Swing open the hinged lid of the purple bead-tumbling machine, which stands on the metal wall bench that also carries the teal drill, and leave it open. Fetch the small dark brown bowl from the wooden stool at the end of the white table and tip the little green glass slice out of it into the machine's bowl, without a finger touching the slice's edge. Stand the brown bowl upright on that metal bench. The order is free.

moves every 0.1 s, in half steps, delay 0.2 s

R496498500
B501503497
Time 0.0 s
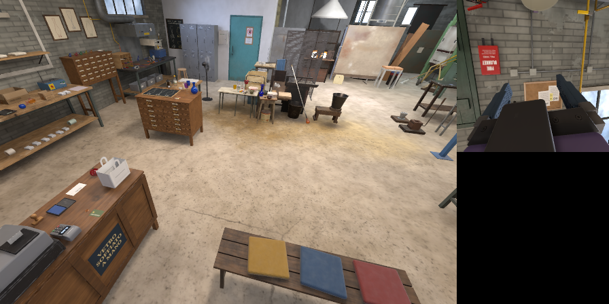C536 R286634047493529404599516498094e244584124

B505512490
B510523480
B515534470
B519544461
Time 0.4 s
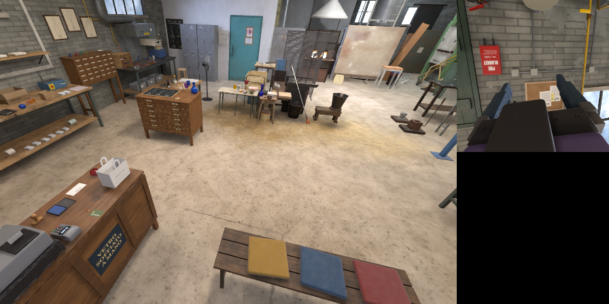C536 R286633045491529405599516496094e246584124

B523551455
B526555450
B527557448
B527557447
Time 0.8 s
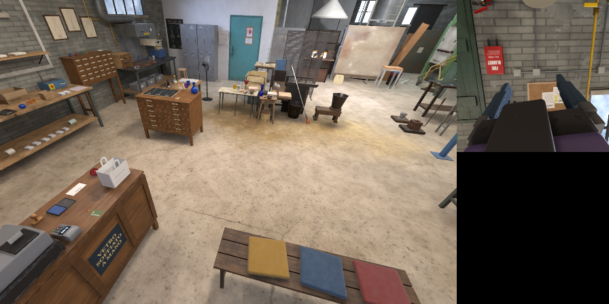C536 R300634039480529406597516484094e267584121

B526556449
B525552453
B521545458
B517537466
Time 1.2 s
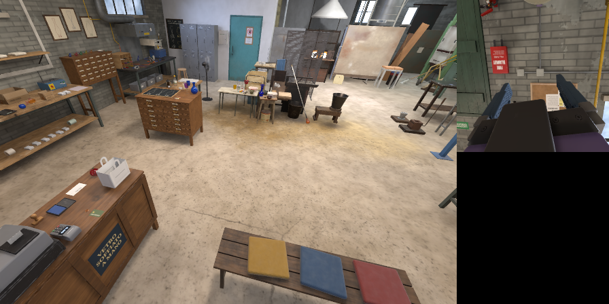C536 R313634027465529411594516469094e292584114

B512528475
B508517485
hold
hold
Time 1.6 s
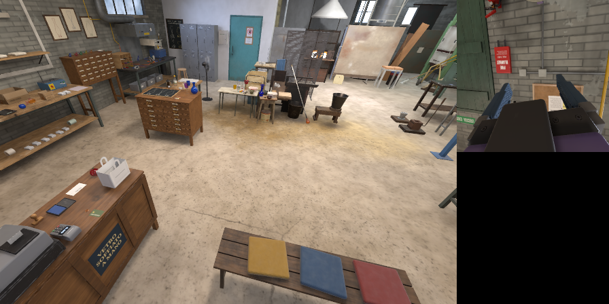C536 R321634019457529414590517460094e307584107

hold
hold
hold
hold
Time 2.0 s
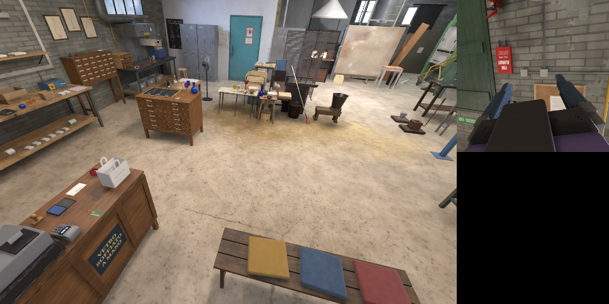C536 R318634019457529415590516460094e307584106

hold
hold
hold
hold
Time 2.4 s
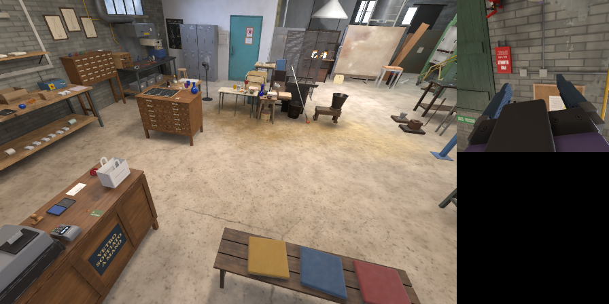C536 R320634019457529415590516460094e310584106

R490518488498502488495
R487540473497506478488
R481552463497508470500
R482558459497508466493
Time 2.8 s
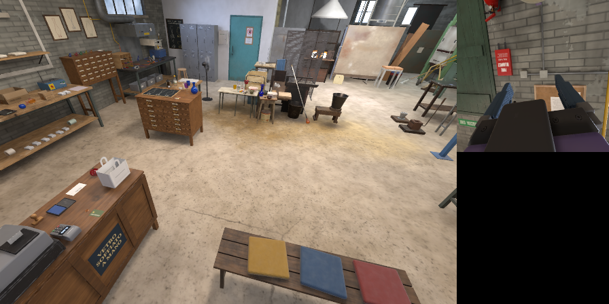C536 R319637017458531415590511459084e311584106

R480562459497508466500
R480564461497508464494
R477562463497510464500e523520469
R477562463497512464493e520518461
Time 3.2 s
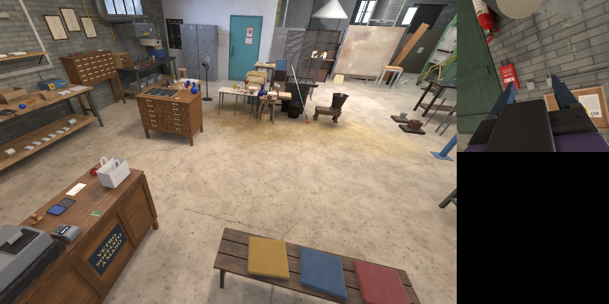C536 R316650007460538417587488453070e317588101

R479562463497512464500e520520455
R479562465497512464493e526524459
R479562465497512464500e520524453
R479562467499512466494e510522444
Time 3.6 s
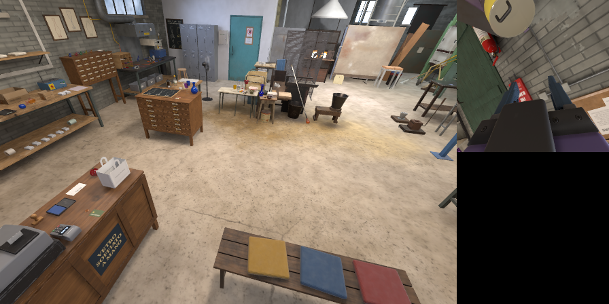C536 R313664000464547419576465446057e323593093

R477564469501512466500e500520438
R477564469499514466493e510526442
R477562471499516466500e524536449
R477564473501516466493e508530442
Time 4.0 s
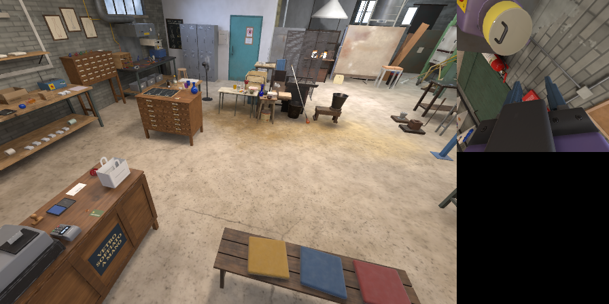C536 R309678000468554422559447439044e327598081

R477564475503516466500e463514420
R475562475501518466495e424504409
R473560473499520468500e408510408
R475562475501520468497
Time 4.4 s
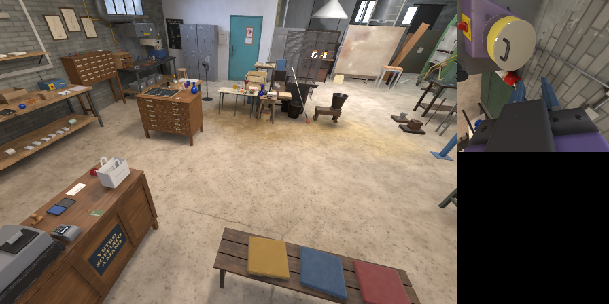C536 R305692000473562426537436432030e327603067

R477562477501520468500
R477558477501520470500
R477560479503520470500
R477560477501520470500
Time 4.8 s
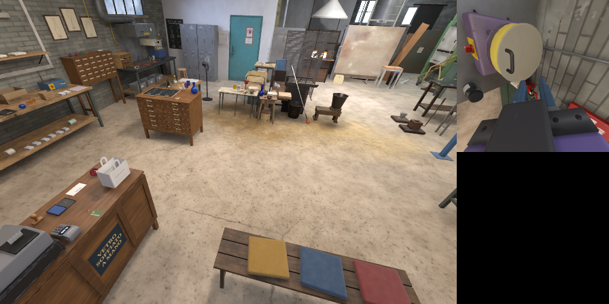C536 R301706000477569431510431428026e307607049

R479554479501520474500
R482546487503516478500
R490524496501510486500
R496506502
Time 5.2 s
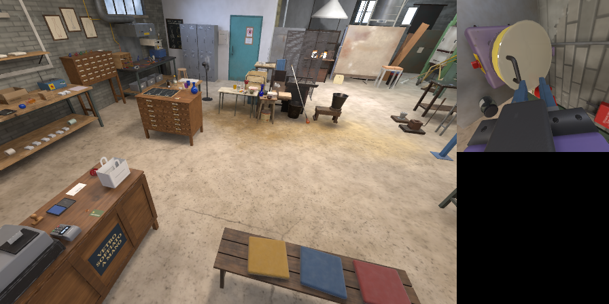C536 R297718000482575436486433427026e292617036

hold
hold
hold
hold
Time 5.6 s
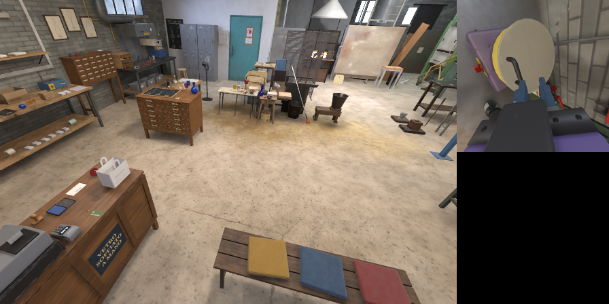C536 R296720000483575436481434427026e287620034

R500496504
R498496506
R498496504
hold
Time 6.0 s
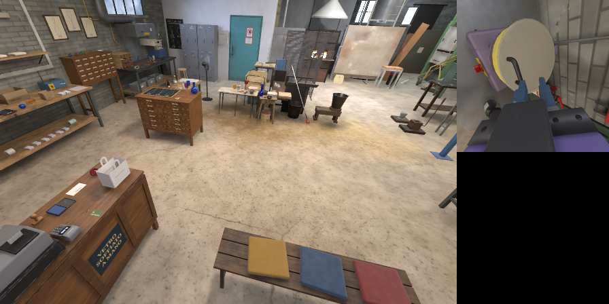C536 R296720000483575436481434427026e287620034

hold
hold
R506526506496498502500
R514554507492498502500
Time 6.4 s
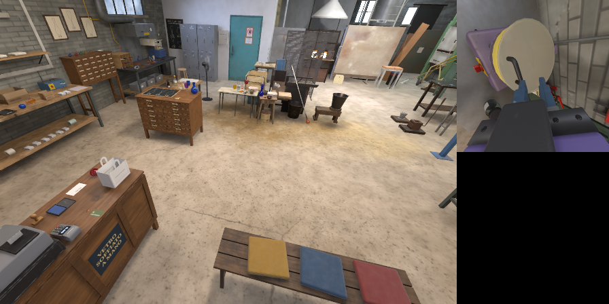C536 R296720000483575436481434427026e287620034

R514560501490498502500
R506546490492500502500
R499536484
R495528482
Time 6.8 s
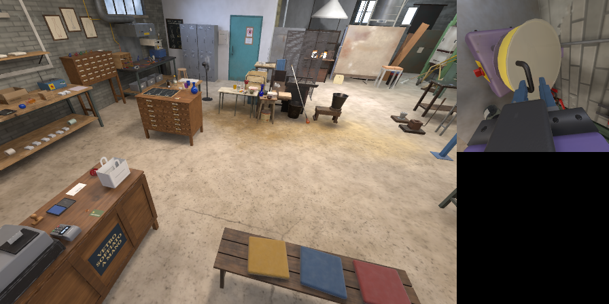C536 R299731000483571432483430431026e284632030

R496512488
hold
hold
R498498504500500500497
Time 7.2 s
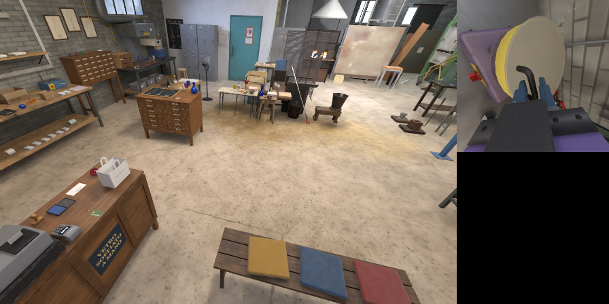C536 R298736000483571432483430431026e284638025

hold
R498498502500500500497
R500498502498500500497
hold
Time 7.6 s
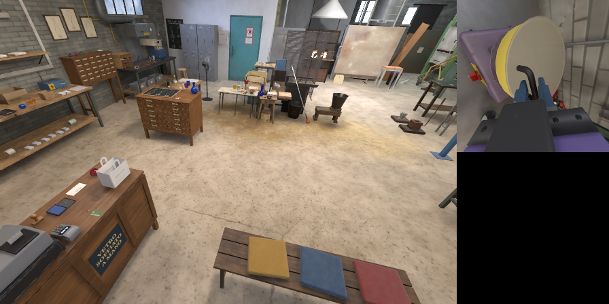C536 R298736000483571432483430431023e284639025

R498498502500500500497
R498496502
R498496502500500500497
hold
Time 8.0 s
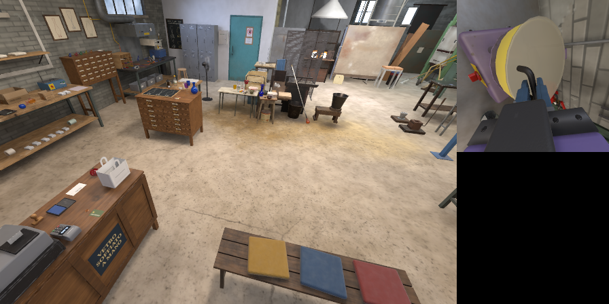C536 R298736000483571431483429432017e284639025

R500498502500500500497
hold
R500498504500500500497
hold
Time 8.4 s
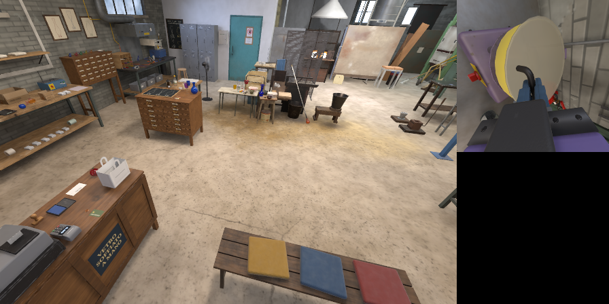C536 R298736000483571431483429432012e284639025

hold
hold
hold
R498482500504498500500
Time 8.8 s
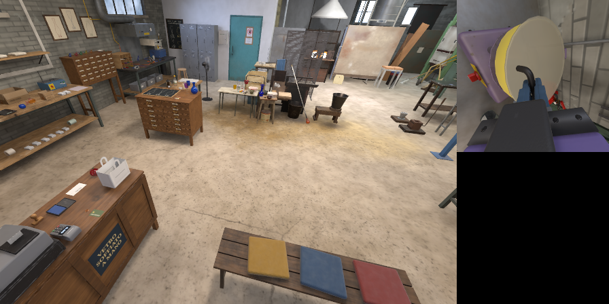C536 R298736000483571431482429432011e284639025

R498462498508498498500
R496442492508500498500
R495434486510500498500
R491430480510498498500
